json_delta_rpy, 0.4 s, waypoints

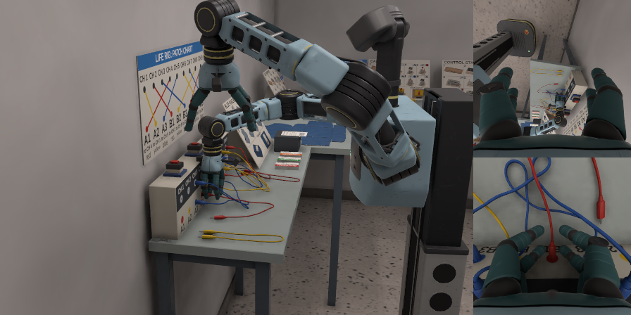R 538 -214 53, -1 0 -100, 10 100 0, 21, tips 18 -19 131, 19 18 131, -19 19 131, -19 -19 131. L 439 274 404, 2 -20 -98, 100 8 0, 112, tips 19 66 131, 19 -66 131, -19 -66 131, -19 66 131. Base. Camera 289 1290 638, 11 -95 -29, -99 -11 -1

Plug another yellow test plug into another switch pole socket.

{"right": {"position": {"x": -7.8, "y": 4.7, "z": 58.5}, "grip": 0.18, "thumb": {"thumb_x": 0.0, "thumb_y": 1.0, "thumb_z": 0.0}, "index": {"index_x": 0.0, "index_y": 0.1, "index_z": 0.1}, "middle": {"middle_x": 0.0, "middle_y": 0.1, "middle_z": -0.3}, "ring": {"ring_x": 0.0, "ring_y": -0.1, "ring_z": -0.3}}, "left": {"position": {"x": 0.1, "y": 0.0, "z": -0.2}}}
